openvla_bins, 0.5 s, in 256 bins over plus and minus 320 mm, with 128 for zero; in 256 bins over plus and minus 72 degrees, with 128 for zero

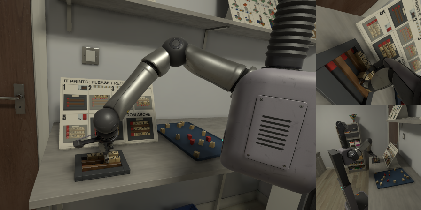R -179 185 662, 6 95 32, -36 -28 89, 8, tips 13 25 104, 13 53 105, 6 38 53, -9 37 46. Base. Camera 379, 10 -97 -23

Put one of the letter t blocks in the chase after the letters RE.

128 128 128 128 128 128 47 127 123 129 127 133 129 128 128 128 128 128 128 128 128 128
